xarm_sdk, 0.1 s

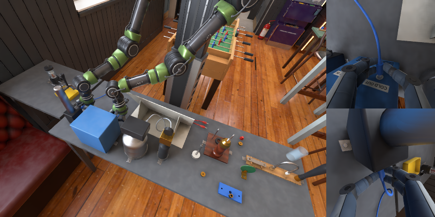R 573 -394 67, 12 -56 -82, 12 -81 57, 7, tips 0 -11 143, 12 14 146, -12 12 146. L 522 -135 95, 12 -31 -94, -10 94 -32, 8, tips 0 12 144, 12 -13 146, -12 -14 146. Base. Camera 859 347 862, -58 -29 -76, -55 83 10
right.set_servo_cartesian([572.8, -393.7, 66.8, 145.2, -1.9, 9.6])
right.set_gripper_position(49)
right.move_thumb(0.0, -11.2, 142.9)
right.move_index(11.5, 14.3, 146.2)
right.move_middle(-11.5, 12.0, 146.0)
left.set_servo_cartesian([522.3, -134.8, 94.9, -161.2, 4.8, -172.4])
left.set_gripper_position(57)
left.move_thumb(0.0, 12.0, 144.2)
left.move_index(11.5, -12.9, 146.0)
left.move_middle(-11.5, -14.2, 145.9)
base.move(0.0, 0.0, 0.0)

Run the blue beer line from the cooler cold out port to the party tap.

right.set_servo_cartesian([575.0, -393.5, 67.1, 145.1, -2.1, 9.7])
right.set_gripper_position(0)
right.move_thumb(0.0, 10.8, 131.0)
right.move_index(11.5, -6.6, 136.3)
right.move_middle(-11.5, -8.1, 136.0)
left.set_servo_cartesian([524.4, -133.8, 95.0, -161.2, 4.7, -172.5])
left.set_gripper_position(0)
left.move_thumb(0.0, -7.1, 134.7)
left.move_index(11.5, 2.3, 139.5)
left.move_middle(-11.5, 1.3, 139.5)
base.move(0.2, -0.1, 0.0)
